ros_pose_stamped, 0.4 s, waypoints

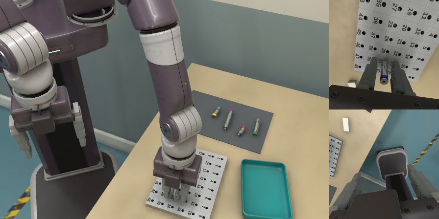R 411 53 208, 0 0 -100, 0 -100 0, 94. L 485 283 35, 5 -4 -100, 56 83 -1, 30. Camera 892 140 722, -69 20 -70, 29 96 -1
right_pose: {position: {x: 0.4106, y: 0.0533, z: 0.2078}, orientation: {x: 1.000, y: 0.000, z: -0.001, w: 0.001}}
right_gripper: {position: 0.0940}
left_pose: {position: {x: 0.4854, y: 0.2829, z: 0.0346}, orientation: {x: 0.294, y: 0.955, z: -0.013, w: 0.028}}
left_gripper: {position: 0.0298}

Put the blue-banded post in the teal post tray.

right_pose: {position: {x: 0.4104, y: 0.0536, z: 0.2079}, orientation: {x: 1.000, y: 0.000, z: 0.000, w: 0.001}}
left_pose: {position: {x: 0.4821, y: 0.2910, z: 0.0377}, orientation: {x: 0.401, y: 0.888, z: -0.094, w: 0.205}}
